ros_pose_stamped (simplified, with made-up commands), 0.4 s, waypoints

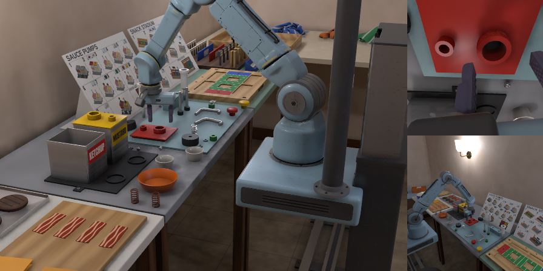R 563 -91 62, 0 0 -100, -96 -27 0, 56. Base. Camera -178 1432 688, 32 -87 -38, -94 -34 -1
pose: {position: {x: 0.5633, y: -0.0910, z: 0.0621}, orientation: {x: -0.796, y: 0.605, z: -0.002, w: 0.001}}
gripper: {position: 0.0561}
base: {forward: 0.0000, left: 0.0000, turn_left: 0.000}

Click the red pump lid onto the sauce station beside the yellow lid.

pose: {position: {x: 0.5614, y: -0.0917, z: 0.0281}, orientation: {x: -0.801, y: 0.598, z: 0.001, w: 0.000}}
base: {forward: 0.0000, left: -0.0005, turn_left: 0.000}
